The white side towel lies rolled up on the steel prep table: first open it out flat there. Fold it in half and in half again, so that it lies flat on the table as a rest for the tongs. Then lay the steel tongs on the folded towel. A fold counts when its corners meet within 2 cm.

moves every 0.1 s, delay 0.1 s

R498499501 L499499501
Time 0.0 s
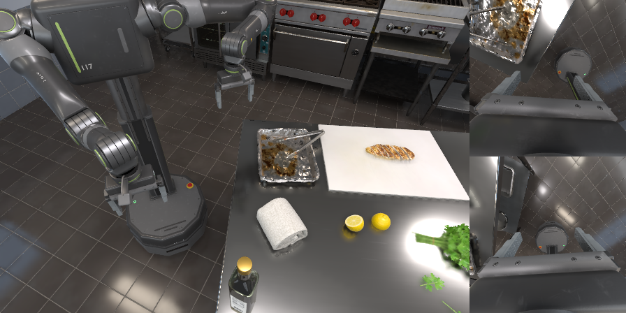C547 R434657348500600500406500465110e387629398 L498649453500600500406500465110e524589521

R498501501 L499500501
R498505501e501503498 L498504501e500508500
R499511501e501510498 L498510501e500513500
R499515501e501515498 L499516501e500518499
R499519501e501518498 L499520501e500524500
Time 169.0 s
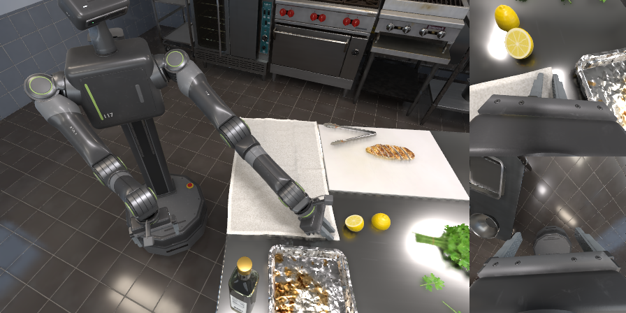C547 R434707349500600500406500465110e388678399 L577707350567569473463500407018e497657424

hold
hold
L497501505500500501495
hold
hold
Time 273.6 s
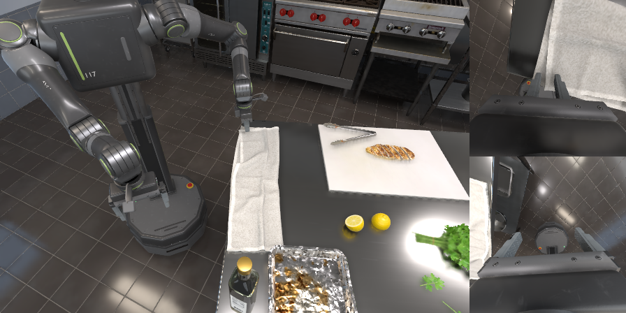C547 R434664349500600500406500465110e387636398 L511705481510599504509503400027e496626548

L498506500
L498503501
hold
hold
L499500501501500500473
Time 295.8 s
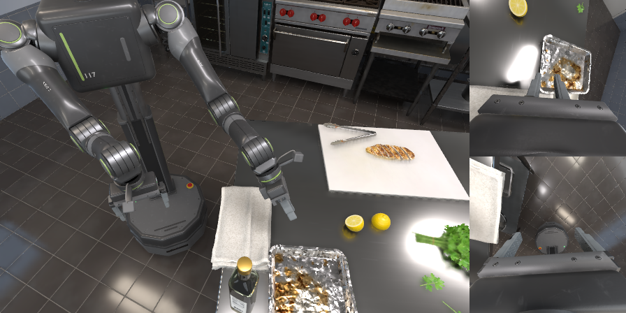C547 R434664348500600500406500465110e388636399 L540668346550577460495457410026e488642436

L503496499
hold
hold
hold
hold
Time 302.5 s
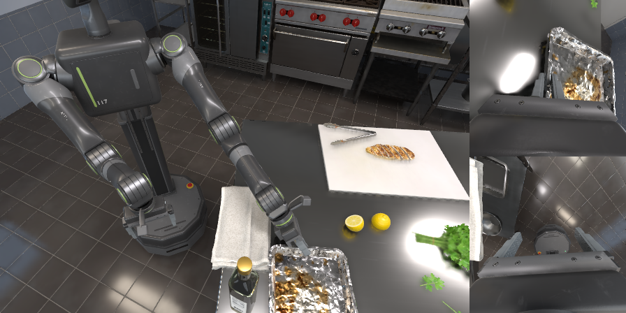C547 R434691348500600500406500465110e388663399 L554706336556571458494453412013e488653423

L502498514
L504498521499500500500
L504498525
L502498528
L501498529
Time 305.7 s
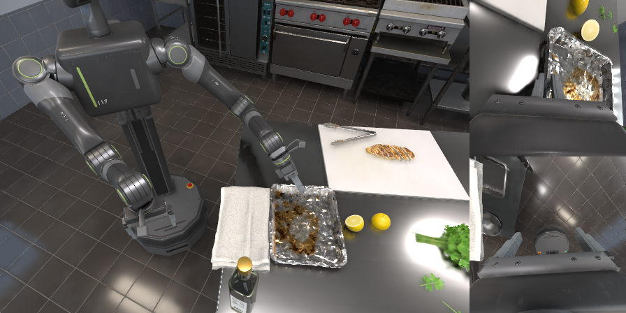C547 R434691348500600500406500465110e387663398 L561706397555570455491452413014e504677488

L502499539
R498499501 L502499539
L502499539
L501499539500499500500
L501499539500498500500
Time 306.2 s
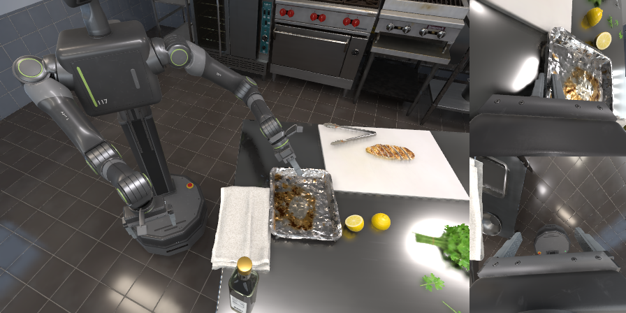C547 R434691348500600500406500465110e387663399 L562706418555571456492452413014e508669510

L500499539
L500499539500498500500
L500499539
L500499539500499500500
L499498538500499500500
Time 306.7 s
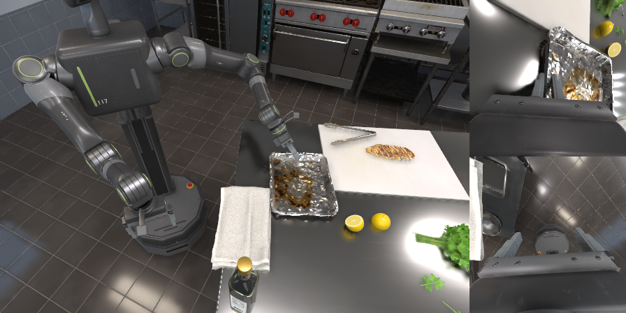C547 R434691348500600500406500465110e387663398 L563706439557571457495452413013e511652529

L499498536500498500500
L499499535
L499499535500499500500
L499499535500499500500
L497498534
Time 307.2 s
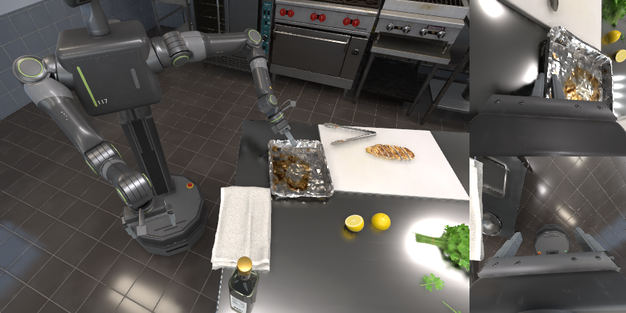C547 R434691348500600500406500465110e387663398 L563706458557571458496451413013e513629540

L495498531500499500500
L492498525500499500500
L490498519
L488498515
L486498513
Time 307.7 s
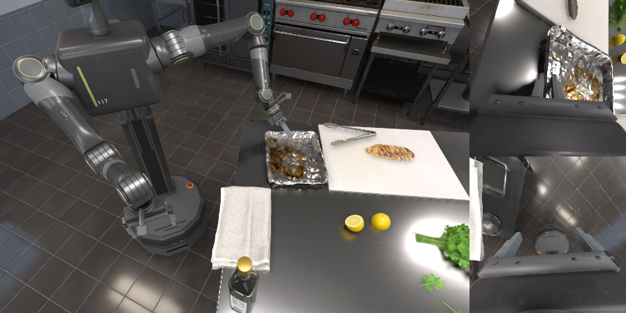C547 R434691348500600500406500465110e387663398 L560706471558571459498452412013e515613540

L485498511
L486498508
L491498505
hold
hold
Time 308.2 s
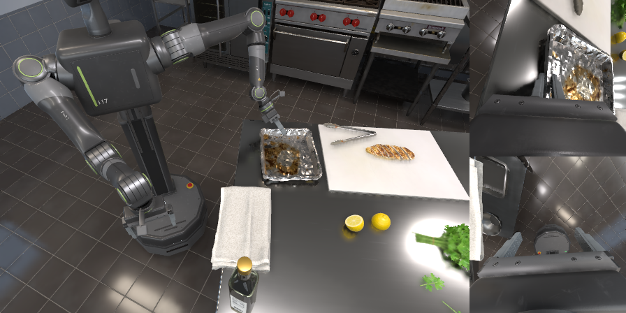C547 R434691348500600500406500465110e387663398 L554707476558571460498452412013e515608540

hold
hold
L499496501500500500511
L499495501500501499523
L499493502503504497500
L500492503506507496500
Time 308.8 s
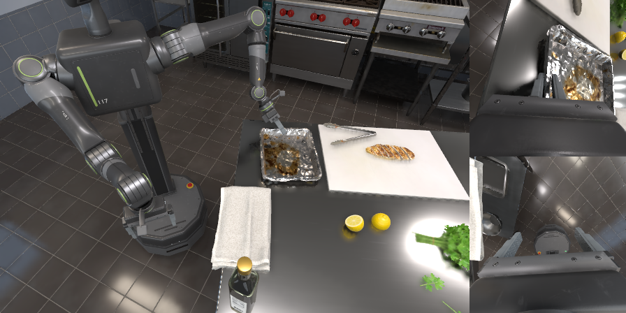C547 R434691348500600500406500465110e387663398 L554706476558571459496453412023e515606539

L500494502504505497500
hold
L499498502
hold
hold
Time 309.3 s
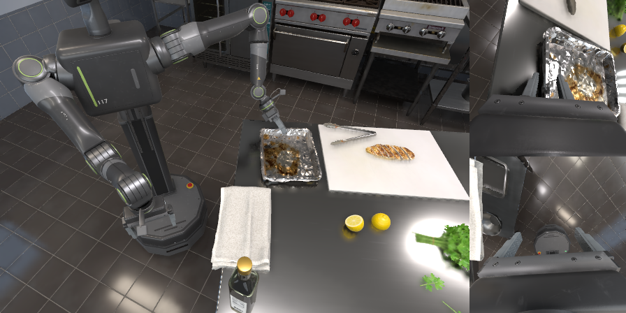C547 R434691348500600500406500465110e387663398 L555705476558571460490457410037e517602534

hold
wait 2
L498497501
hold
hold
L499497501
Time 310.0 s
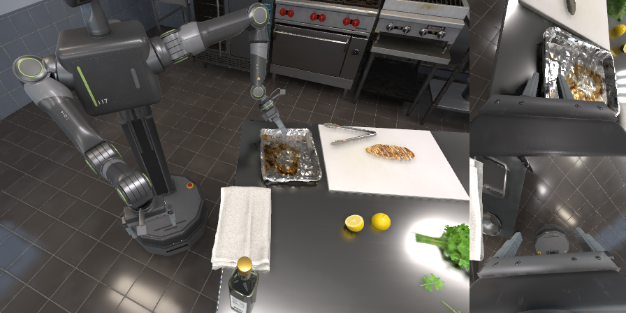C547 R434691348500600500406500465110e387663398 L554704476558571460490457410037e518601534

hold
hold
R499497501 L499495502e500499501
R499490501e501489499 L498489502e500492501
R498482501e501482499 L498481502e501483498
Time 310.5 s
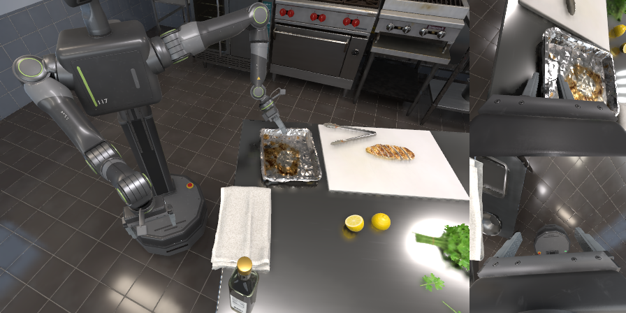C547 R434691348500600500406500465110e387662398 L555704476558571460490457410037e518600533

R498476501e501477498 L498474502e501478497
R498475501e501475498 L499471502e501477498
R498476501e501475498 L499473502500501500500e500479500
R498481501e501477499 L499477502e499481503
R499489501e500484500 L499485502e498490506
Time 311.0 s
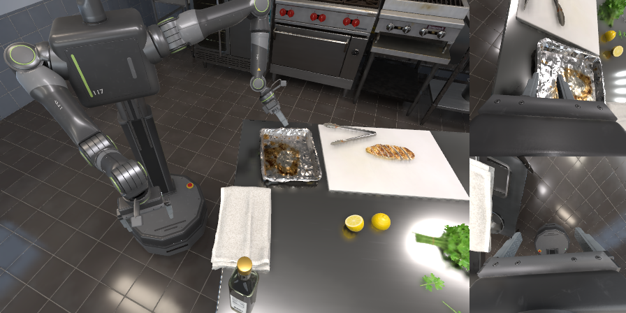C547 R434679348500600500406500465110e387651398 L554692476559570460489458410037e518589532

Le498499504
hold
hold
hold
hold
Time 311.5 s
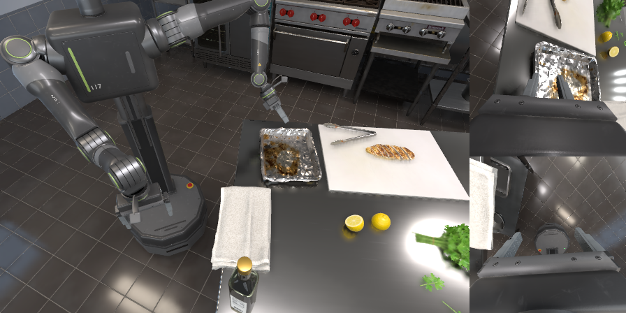C547 R434676349500600500406500465110e387648398 L555689476558571459489457410037e518586533

L496497480501502504500
L493496459502505508540
L492494453502506508540
L490495455502505508540
L487496456502504507540
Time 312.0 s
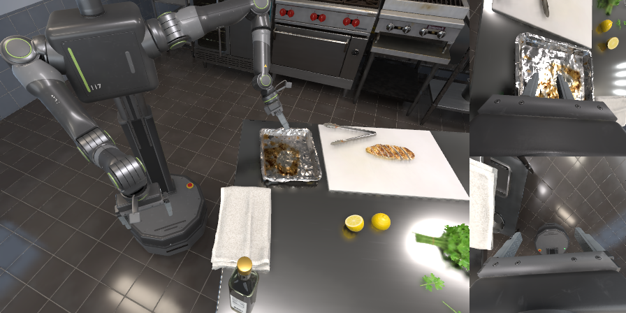C547 R434676349500600500406500465110e387648398 L553688462549576458488458410037e518592534

L483497455503504506540
L481498454504505505540
L480499453504505505531
L479499453503504505500
L478499453503503505500
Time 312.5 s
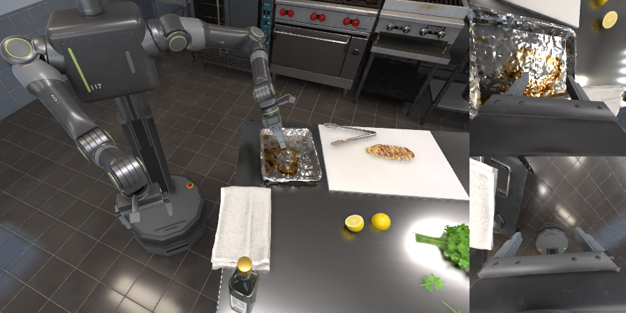C547 R434676349500600500406500465110e387648398 L545688436537584460486463408077e515628530

L477499455505502505500
L476500456506501506500
L475501457507500506500
L473502458507499505500
L472502459507499505500
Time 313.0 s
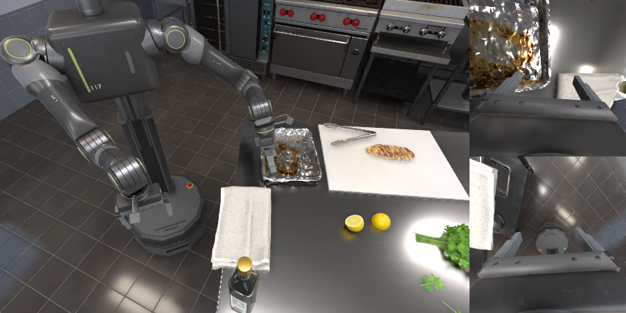C547 R434676348500600500406500465110e387648399 L532688410525591468487470405108e507658498

L472502459507500506500
L473503460507500506500
L474504460507500505500
L476506462507500504500
L478507465507501503500
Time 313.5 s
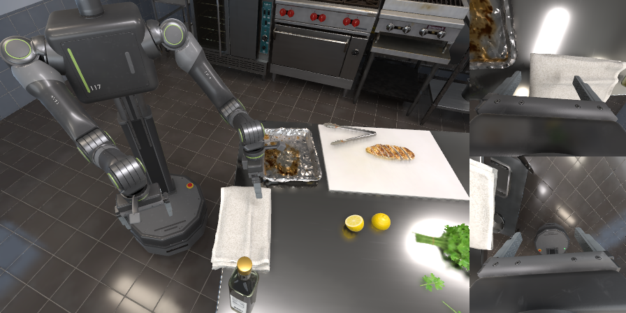C547 R434676348500600500406500465110e387648399 L518691387515597481490482402108e493666463

L480508468507502503500
L481509469507502503500
L482510469507502502500
R498499501 L482510469507502502500
L486506479505502502500
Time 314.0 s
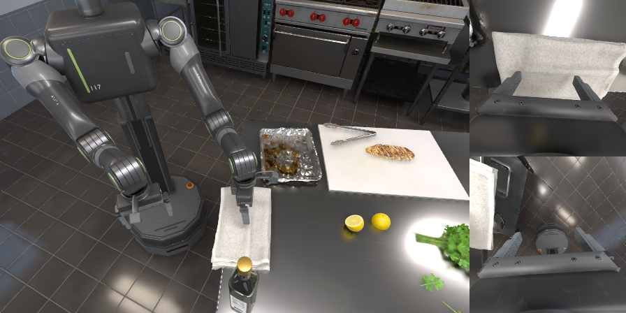C547 R434676349500600500406500465110e388648399 L507696368509599495487496401108e481660439

L494501492
hold
hold
L499499502
hold
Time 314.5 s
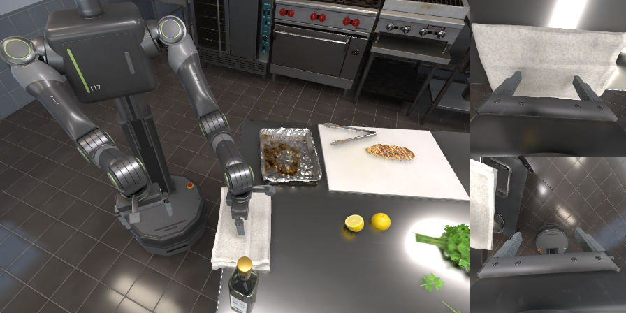C547 R434676349500600500406500465110e388648399 L504698362507600499486500401108e478656432

hold
L498500500
L498500501
hold
hold
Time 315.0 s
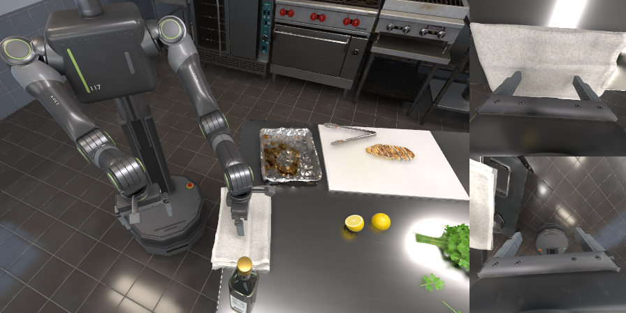C547 R434676348500600500406500465110e388648399 L504699362507600499486500401108e478656432

hold
L498510501
L497521501
L497520502
L499511501499500499500
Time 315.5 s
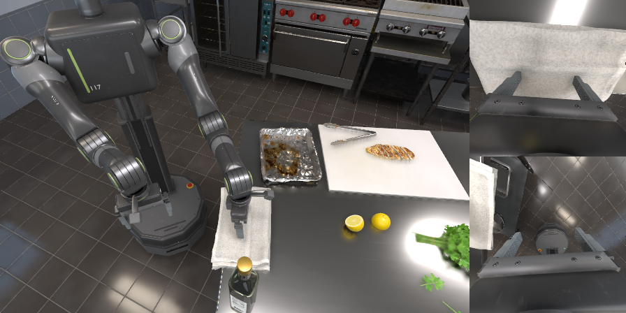C547 R434676348500600500406500465110e388648399 L504705362507600500486501401108e477657432

L506504500
L514501500500499500500
L519501500
L520501500
L519501500
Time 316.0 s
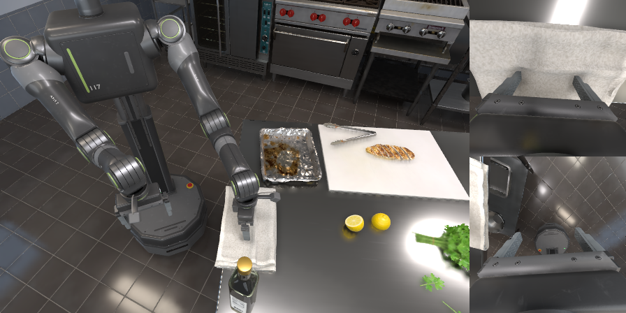C547 R434676349500600500406500465110e388648399 L510707361507600499487500401107e480655431

L520501501
L519500501500499500500
L517501501
L511501501
hold
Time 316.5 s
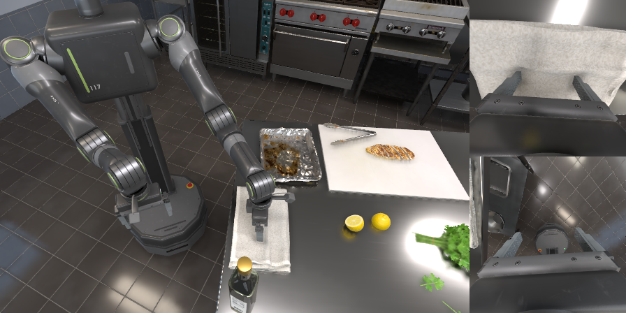C547 R434676349500600500406500465110e388648399 L520707361507600499487500401107e485648429

L500500502
hold
L500498503
L502483505500500499500
L507468509
L518466519498499497500
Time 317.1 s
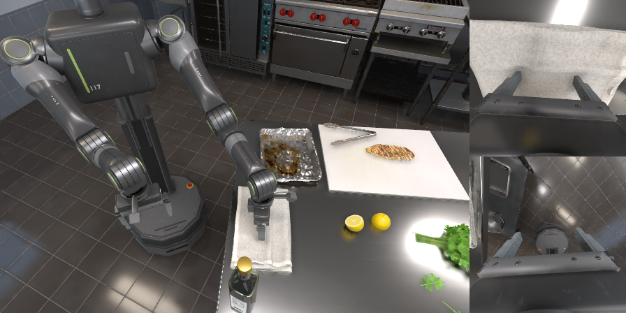C547 R434676348500600500406500465110e388648399 L521704361507600499487500401108e486648429

L527472528496499495500
L533477533496499495500
L534479534496499495500
L534481533496499495500
L534481533496500495500
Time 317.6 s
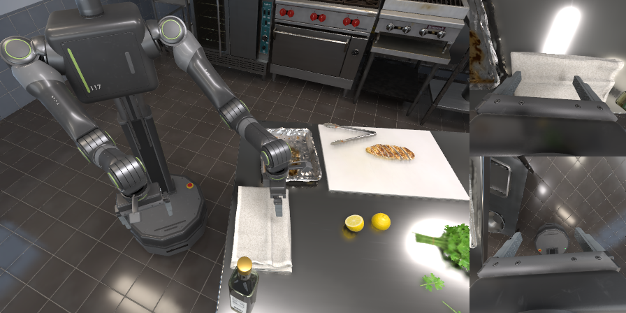C547 R434676349500600500406500465110e388648399 L536689375515599493489495401108e498652445

L534480533496500495500
L534480534496499495500
L534481534496499495500
L533483535497499495500
L533484536499498495500
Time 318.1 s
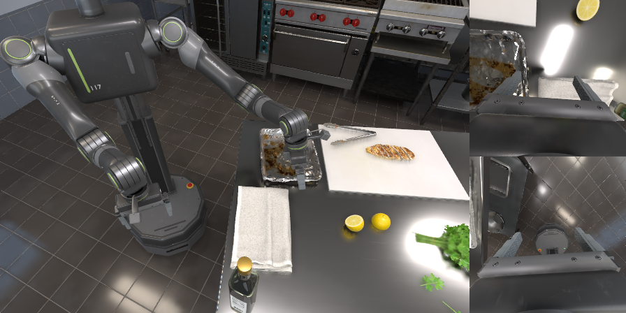C547 R434676348500600500406500465110e387648399 L556679394524596486489488401108e512648465

L533484537501498495500
L533485537501498496500
L533487538501497496500
L532487539502497495500
L532487539502497495500
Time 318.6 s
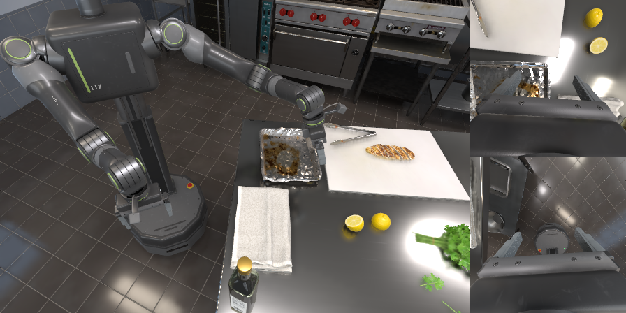C547 R434676348500600500406500465110e387648399 L575672414533594487492489401108e521638483

L532487539502497496500
L532488540502498496500
L531488541501498495500
L529489542501497496500
L527490543502497497500
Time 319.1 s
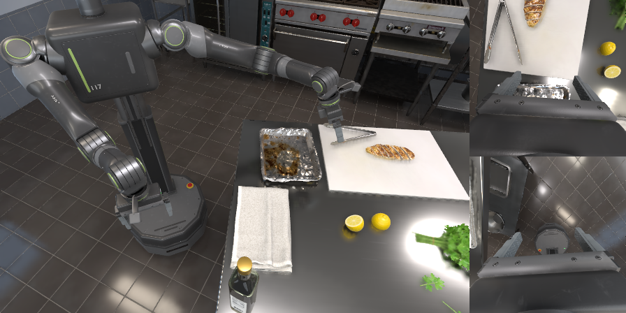C547 R434676348500600500406500465110e387648399 L594665435541591492496493400108e526626497

L526491544503498497500
L526493545503498498500
L525493546503498498500
L523493546502498498500
L521494543502498498500
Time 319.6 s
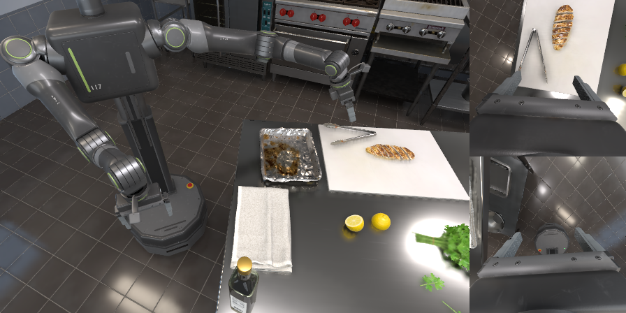C547 R434676348500600500406500465110e387648399 L610662459545589498500498400108e527615507

L512496527
L502497509
hold
hold
hold
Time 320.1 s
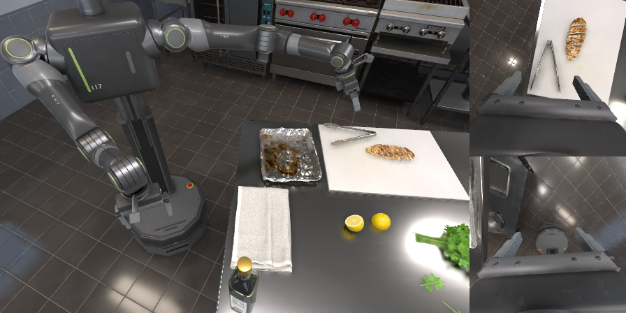C547 R434676348500600500406500465110e387648398 L616660471546589500501500400108e527612509

hold
L497499502
hold
L497498502
hold
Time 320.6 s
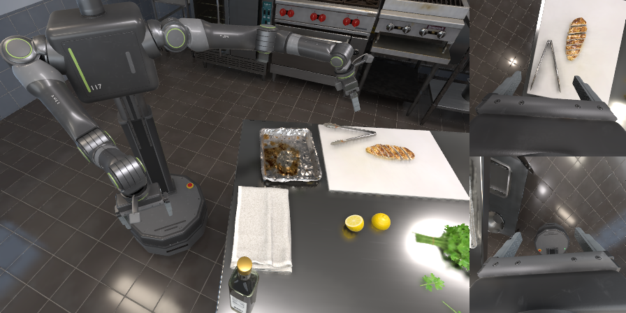C547 R434676349500600500406500465110e387648398 L616660471546589500501500400108e527612509

hold
hold
R498501501 L497500501
R498506501e501504498 L497505501e501512495
R499513501e501512498 L498513501e501519495
R499519501e501517498 L498520501e501525494
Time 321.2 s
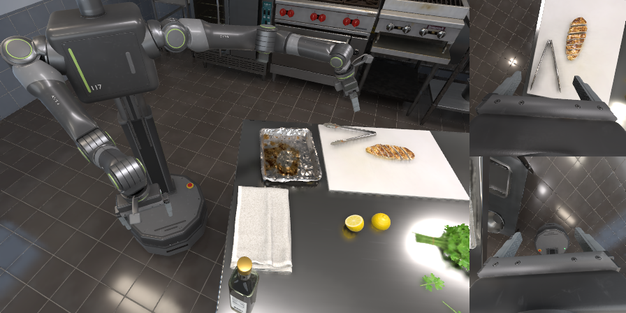C547 R434678349500600500406500465110e387649399 L616661471547589500501500400108e527613509

R499524501e501519499 L498524501e500527494
R498525501e501519499 L498523501e500527495
R498520501e501518498 L497519502e500524495
R498519501e501518498 L497518502e500524495
R498519501e501517498 L498517502e501524495
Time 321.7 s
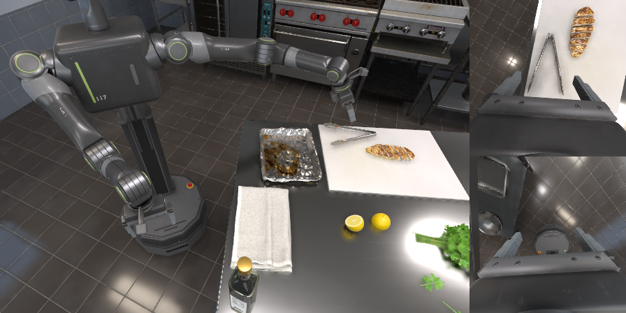C547 R434690348500600500406500465110e387661399 L616674471546589500501500400108e527625509

R498519501e501517498 L498518501e501524494
R499518501e501517498 L498518501e501524495
R499520501e501518498 L497519501e500525495
R499518501e501517498 L497517501e501524496
R498513501e502515497 L498512501e501521496
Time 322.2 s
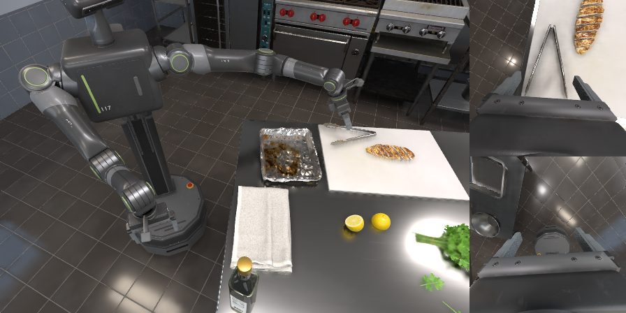C547 R434702349500600500406500465110e387672399 L616686471546589500501500400108e527637509

R498505501e501507497 L498505501
hold
hold
L497499502
hold
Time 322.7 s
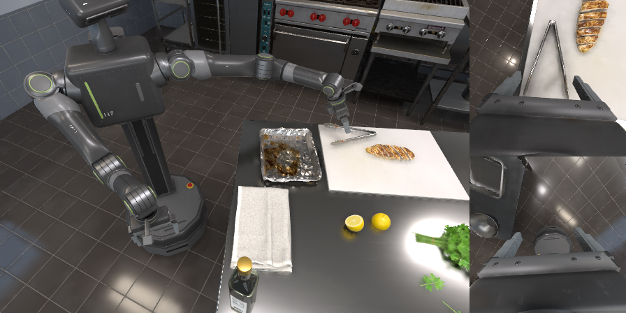C547 R434705349500600500406500465110e387677398 L616689471547589500501500400108e527641509

L498500501
R499500500 L502507501
L507515501
L510520499
L510522499
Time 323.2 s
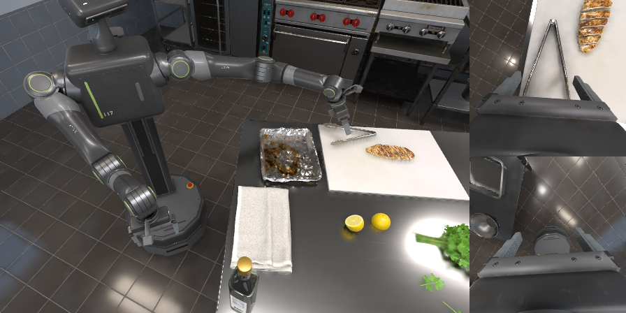C547 R434705348500600500406500465110e387677398 L618693471546589500501500400108e527644506

L509521500
L509520500
L504513500
L499504500
hold
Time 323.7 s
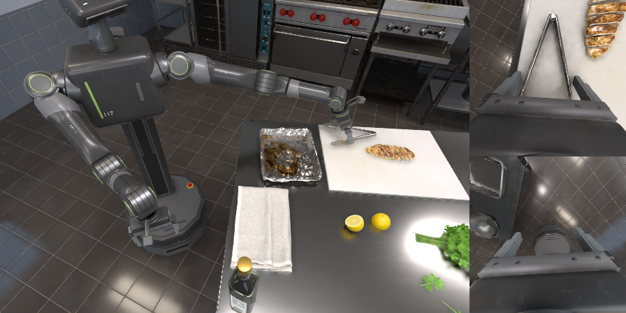C547 R434705348500600500406500465110e387677398 L624704470546589500501499400108e528649491

L496498502501500500460
L496498502501500500460
L497498501500500499460
L497498501
hold
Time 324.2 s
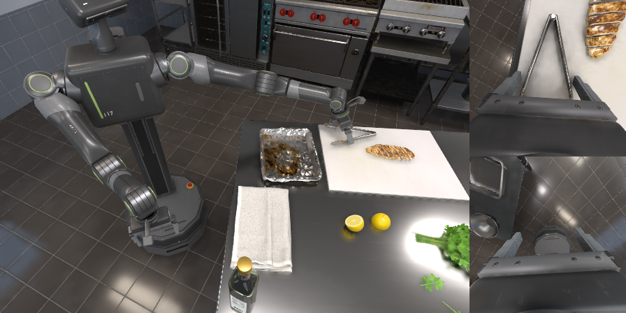C547 R434705348500600500406500465110e387677398 L624704471547589501501501400107e528649491

L496498501500500500490
L496498501500500500490
L496498501500500500490
L497498501500500500490
L497498501500500500490
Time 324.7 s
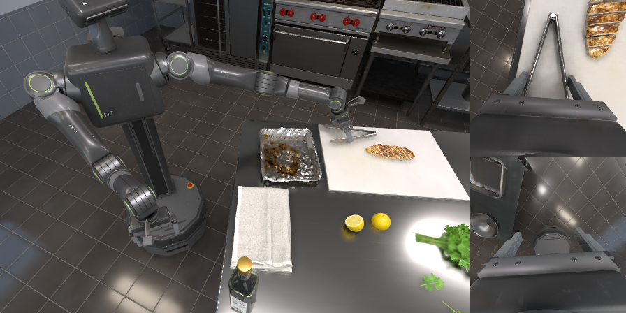C547 R434705348500600500406500465110e387677398 L624704471547589501501501400081e528650491

L496498501499500500490
L496498501499500500490
L496498501500500500490
L496498501500500500490
L497498501500500499490
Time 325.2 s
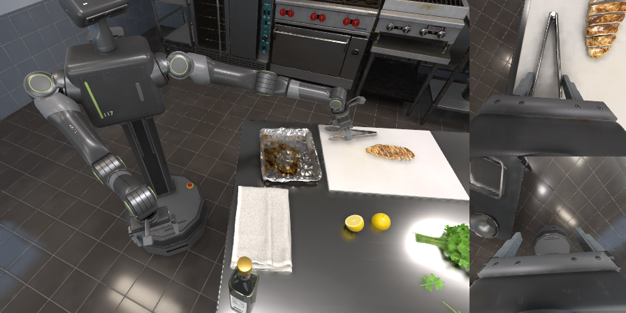C547 R434705348500600500406500465110e387677398 L624704471546589501501500400059e528649490

L497498501500500499490
L496498501500500500490
L496498501500500500490
L496498501500500500490
L497498501500500500490
